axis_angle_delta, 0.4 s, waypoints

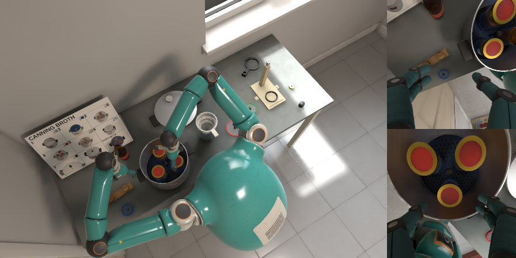R 310 57 162, 0 0 -100, 63 -78 0, 95, tips 0 -56 145, 12 57 146, -12 55 147. L 404 283 221, 0 -1 -100, -72 -69 0, 79, tips 0 49 145, 12 -47 147, -12 -47 147. Base. Camera -75 261 1424, 30 -27 -92, -75 -66 -5

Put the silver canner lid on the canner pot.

right position: 4.4 -5.0 3.5; rotation: 0.00 -0.01 1.00 4.3; gripper: 8.3; thumb: 0.0 0.5 0.1; index: 0.0 -0.8 0.1; middle: 0.0 -0.6 0.0
left position: 5.4 -9.7 -0.2; rotation: 0.00 0.00 1.00 39.4; gripper: 8.2; thumb: 0.0 0.1 0.0; index: 0.0 -0.2 0.0; middle: 0.0 -0.2 0.0
base: 0.0 0.0 0.0
